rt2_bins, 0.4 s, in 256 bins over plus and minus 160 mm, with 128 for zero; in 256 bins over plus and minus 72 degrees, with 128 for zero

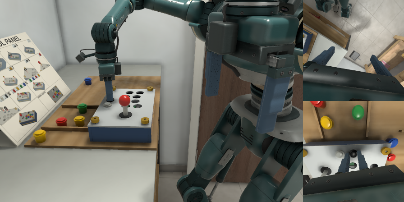R 448 -203 85, 0 0 -100, -19 -98 0, 24. L 335 289 256, 0 0 -100, 0 100 0, 110. Base. Camera 546 537 401, -29 -86 -42, -95 32 -1

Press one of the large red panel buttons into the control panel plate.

0 125 124 135 128 128 130 179 128 128 128 128 128 128 0 128 128 128
